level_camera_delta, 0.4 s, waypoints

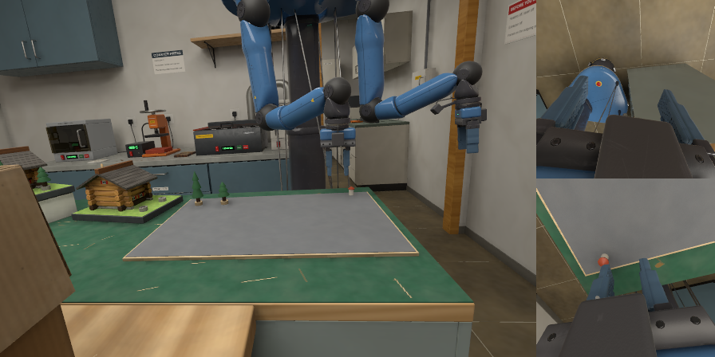R 190 187 814, -1 100 0, -98 -1 20, 36. L 623 161 901, 6 100 -6, -36 -4 -93, 94. Base. Camera 271, -2 23 97, 100 7 0

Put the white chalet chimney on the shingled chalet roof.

R538513498500500499500 L500500500 B500500500
